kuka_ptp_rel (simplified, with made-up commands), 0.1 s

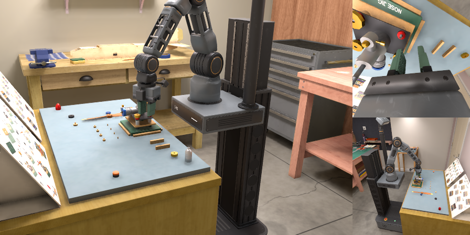R joints -18 15 128 0 37 -14, 388 109 112, 0 0 -100, -54 84 0, 31. Torso joints 532. Base. Camera 851 1285 550, -42 -84 -34, -90 44 2

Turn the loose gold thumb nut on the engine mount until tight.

PTP_REL {A1 0.98, A2 0.71, A3 -1.22, A4 0.04, A5 0.53, A6 -8.10}
